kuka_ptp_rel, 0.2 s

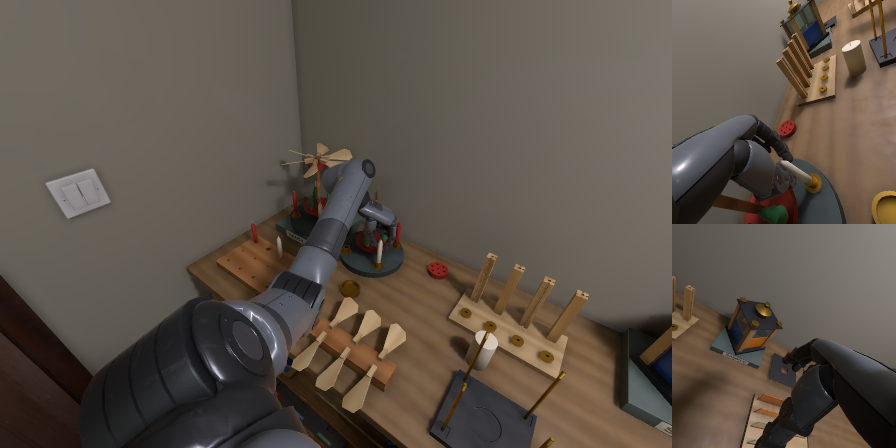R joints 64 93 -49 109 -98 67 -142, 550 -256 1149, 0 0 -100, 100 0 0, 96, tips 17 -13 122, 29 106 123, 6 107 125, -18 107 121. L joints 30 34 31 66 49 -92 -61, 586 527 931, 4 -2 -100, -79 61 -5, 3, tips 17 -33 123, 25 -61 125, 6 -45 65, -13 -42 58. Torso joints 701. Base. Head 54 36. Camera 102 71 1472, 48 65 -59, 81 -59 0

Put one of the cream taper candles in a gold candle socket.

L: PTP_REL {A1 0.44, A2 0.59, A3 0.22, A4 1.42, A5 0.21, A6 -1.70, A7 1.28}
L: GRIP(9.0)
L: SET_thumb({thumb_x 0.6, thumb_y 4.9, thumb_z -0.1})
L: SET_index({index_x 0.1, index_y -3.0, index_z 0.0})
L: SET_middle({middle_x 0.0, middle_y -0.4, middle_z 1.8})
L: SET_ring({ring_x -0.1, ring_y 0.0, ring_z 1.1})
